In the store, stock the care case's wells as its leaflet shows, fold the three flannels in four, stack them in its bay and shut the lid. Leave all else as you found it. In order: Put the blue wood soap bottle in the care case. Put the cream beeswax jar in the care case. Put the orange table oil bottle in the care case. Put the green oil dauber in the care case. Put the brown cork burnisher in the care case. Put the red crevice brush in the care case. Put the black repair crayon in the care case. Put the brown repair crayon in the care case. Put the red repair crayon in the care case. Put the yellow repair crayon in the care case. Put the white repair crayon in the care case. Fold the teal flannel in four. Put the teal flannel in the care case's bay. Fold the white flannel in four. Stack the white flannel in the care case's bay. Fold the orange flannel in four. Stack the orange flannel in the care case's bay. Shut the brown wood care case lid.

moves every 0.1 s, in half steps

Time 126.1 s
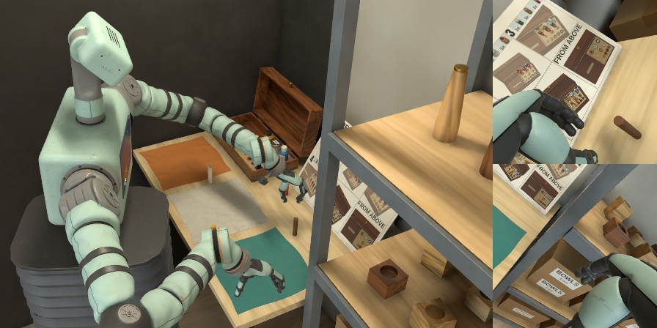C536 R509755476500600500597500524081t513490603i518589604m503590605e449701407 L538778586501600499400501495028t513481605i518440606m504440605e460730639

L521516438500504500500
L511532461500504500500
L503546486
L498544499
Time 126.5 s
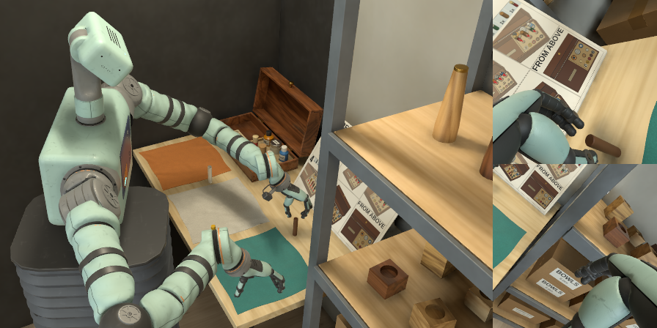C536 R509755476500600500597500524081t513490603i518589604m503590605e449701407 L540786578500600500400500497028t513481605i518440606m504440605e463734630

L497530501
L497516501
hold
hold
hold
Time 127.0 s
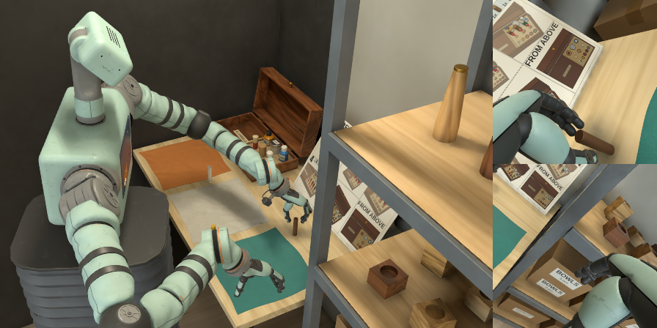C536 R509755476500600500597500524081t513490603i518589604m503590605e449701407 L540789578500600500400500497028t513481605i518440606m504440605e463736629

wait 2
L499496504
hold
L497498503
hold
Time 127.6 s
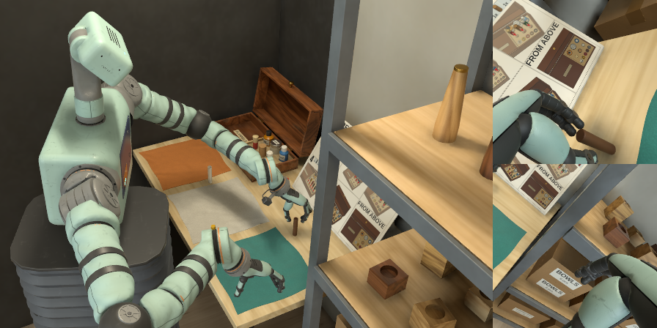C536 R509755476500600500597500524081t513490603i518589604m503590605e449701407 L540789579500600500400500497028t513481605i518440606m504440605e462736630

hold
L500496500t500496500i500504500m500502500
L501498498502498501500t500494500i500506500m500505500
Lt500494500
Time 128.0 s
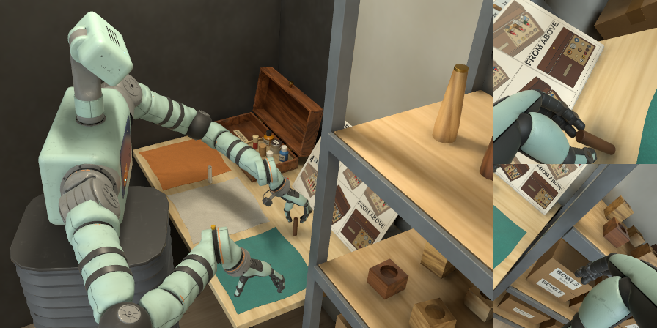C536 R509755476500600500597500524081t513490603i518589604m503590605e449701407 L540790578500600500400500496021t513477605i518444606m504443605e463736629

L498498499500500500500t500495500i500506500m500505500
Lt500495500i500506500m500505500
Lt500495500i500506500m500505500
Lt500495500i500506500m500505500
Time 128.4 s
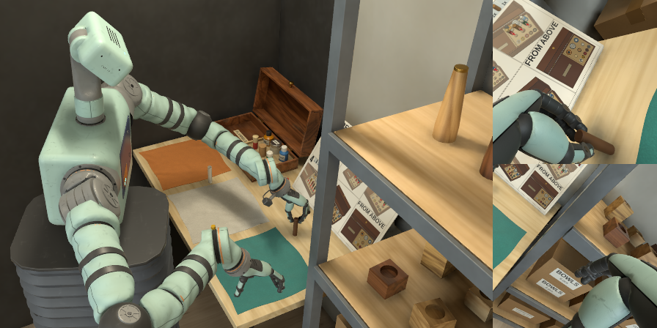C536 R509755476500600500597500524081t513490603i518589604m503590605e449701407 L540790578500600500400500497011t513473605i518450606m504448605e463736629

Lt500500499i499502499m500505500
Lt500500499m500505500
Lm500505500
Lm500505500
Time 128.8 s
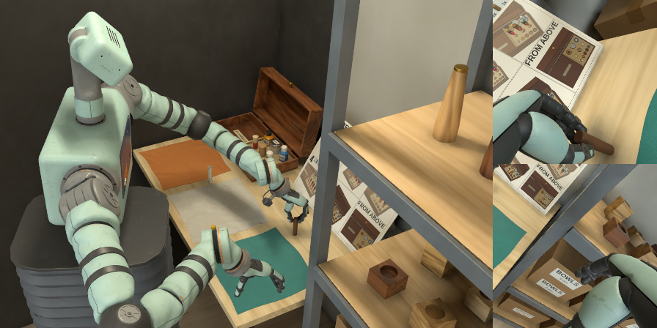C536 R509755476500600500597500524081t513490603i518589604m503590605e449701407 L540790578500600500400500497009t512474604i517450605m504454605e463736629

Lm500505500
Lt501495499i500503499m500500499
Lt501490498i500506498m500500499
L499496502t502487496i500508497m500500498
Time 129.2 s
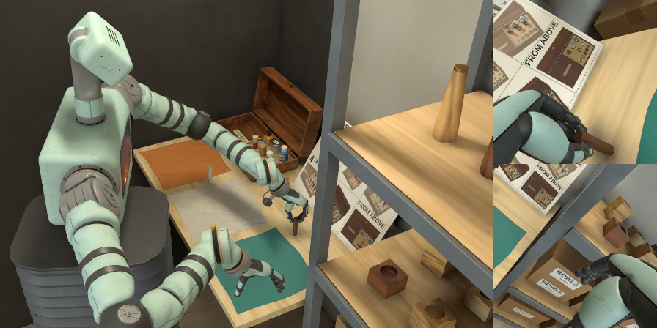C536 R509755476500600500597500524081t513490603i518589604m503590605e449701407 L540790578500600500400500497005t512472604i518450605m504456604e463736629

Li500509497
L497494501i499510497m500502499
L497478501
L497460501t502491497i499511496
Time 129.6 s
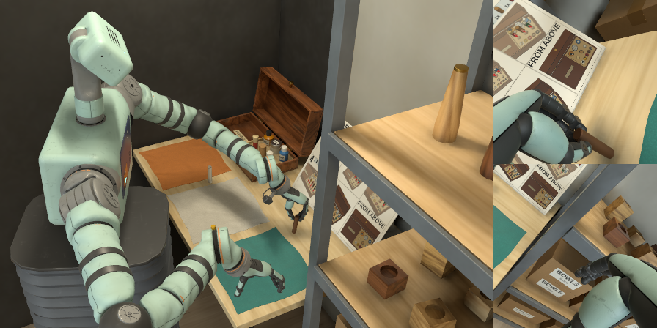C536 R509755476500600500597500524081t513490603i518589604m503590605e449701407 L540787578500600500400500497003t512470604i517450606m504458603e463735629

L497442501
L497432501e514470515
L499424504
L495426513
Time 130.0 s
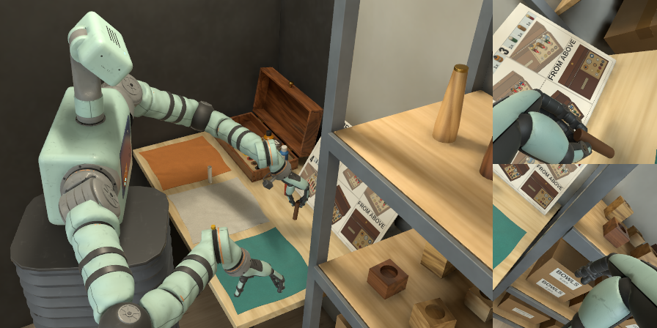C536 R509755476500600500597500524081t513490603i518589604m503590605e449701407 L540772579500600500400500497003t512471604i518451606m504458603e465730633

L484450535499498502500
L474476559499494502500
L471492573500492500500
L470496576500494500500
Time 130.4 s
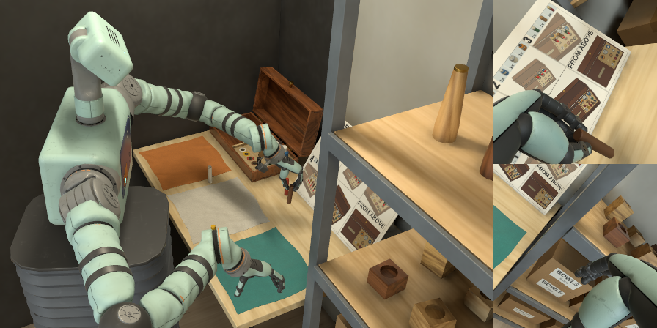C536 R509755476500600500597500524081t513490603i518589604m503590605e449701407 L535767592500600500400500492003t512471604i518451606m504458603e460726642

L470498576500494500500
L470498574500494500500
L471498573500494500500
L471498573500492500500
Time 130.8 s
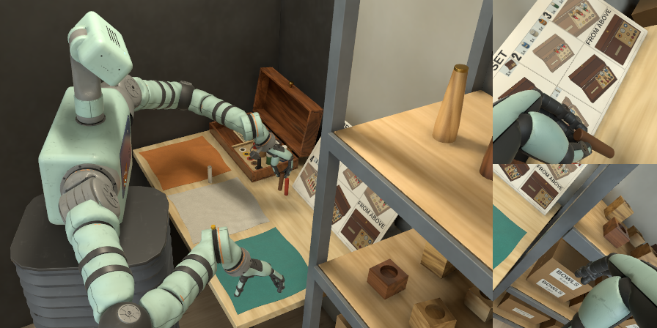C536 R509755477500600500597500524081t513490603i518589604m503590605e449701407 L529767608500600500401500488003t512471604i518451606m504458603e449723653

L469498572500492500500
L469498574502494501500
L470498574501494503500t504490497
L471498573499494502500
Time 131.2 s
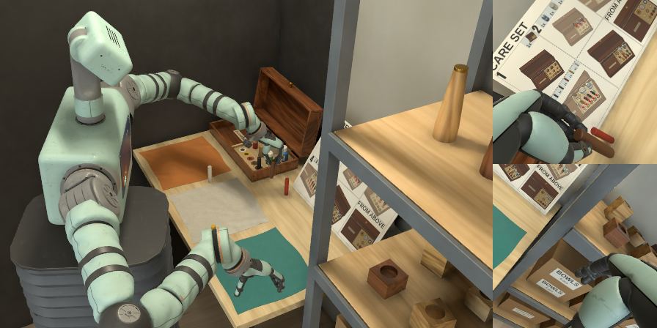C536 R509755477500600500597500524081t513490603i518589604m503590605e449701407 L523768625500600500402500483003t512471604i518451606m504458603e439717661

L471496573500492500500
L469498572500492500500
L469498572500494500500e461458523
L470496574502494501500
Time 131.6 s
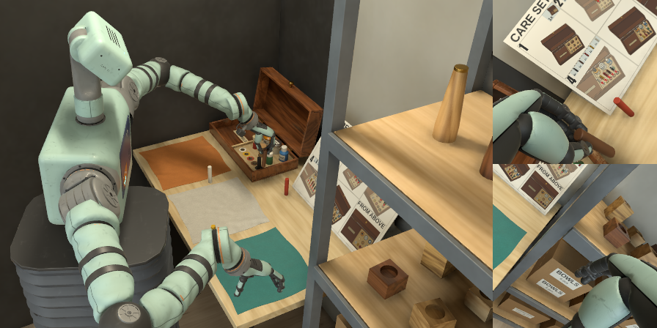C536 R509755477500600500597500524081t513490603i518589604m503590605e449701407 L516768641500600500403500478003t513471604i518451606m504458603e429709667

L470496574502492501500
L469498572500492500500
L469500572500494500500
L472502569500494500500
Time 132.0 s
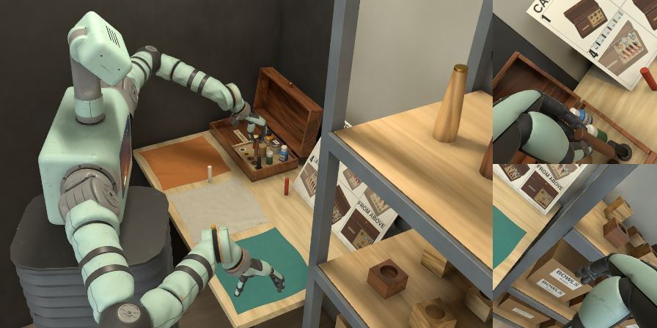C536 R509755477500600500597500524081t513490603i518589604m503590605e449701407 L510768657500600500404500473003t513471604i518451606m504458603e421700670

L482520547
L492540525502498501500
L499540510
L501530503
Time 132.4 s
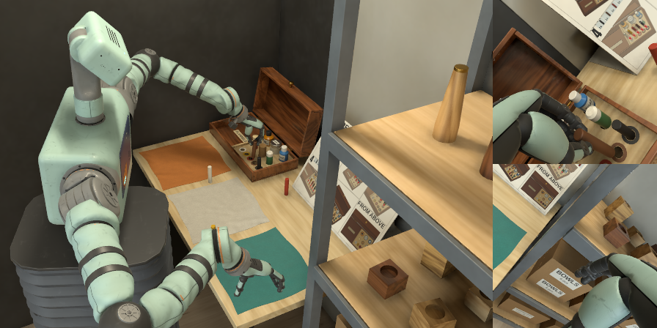C536 R509755477500600500597500524081t513490603i518589604m503590605e449701407 L509776663499600500404499471003t513471604i518451606m504458603e419703670

L499514497
L497502497
hold
L498496499
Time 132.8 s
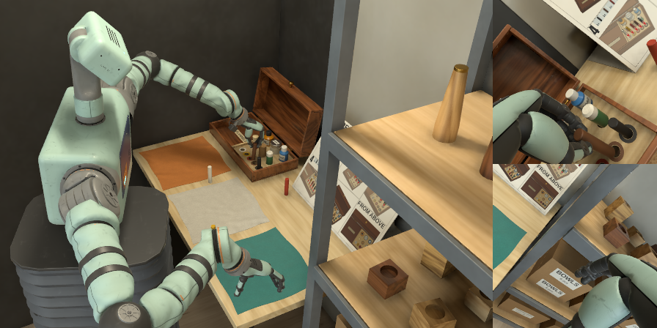C536 R509755477500600500597500524081t513490603i518589604m503590605e449701407 L509777663499600500404499471003t513471604i518451606m504458603e419704669

hold
L498496499498500499500
hold
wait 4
L499496497
